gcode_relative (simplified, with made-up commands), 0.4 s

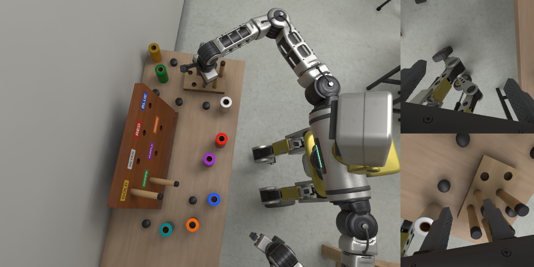R 445 -396 204, 10 -4 -99, 37 -92 8, 45. L 300 280 182, 0 0 -100, 73 -68 0, 110. Base. Camera 512 80 1228, -3 -23 -97, -99 13 0

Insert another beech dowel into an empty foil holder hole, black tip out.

T1 G91 G1 X-13.7 Y-36.7 Z-5.6 A2.5 B4.5 C-1.4 S44.8
